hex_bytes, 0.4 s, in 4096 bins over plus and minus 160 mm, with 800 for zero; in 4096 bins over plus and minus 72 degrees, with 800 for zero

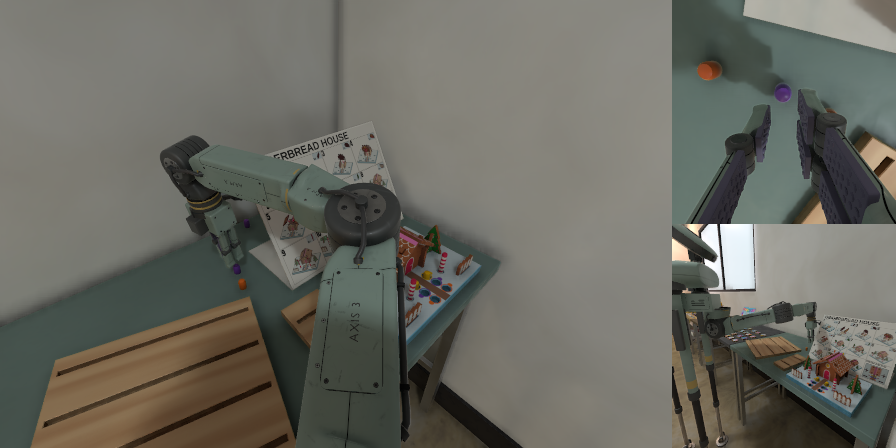R -250 469 547, 7 99 9, 83 0 -56, 21. Base. Camera 539, 0 57 82, 100 0 0

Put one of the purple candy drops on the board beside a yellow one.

8187FB868800800800D25800800800
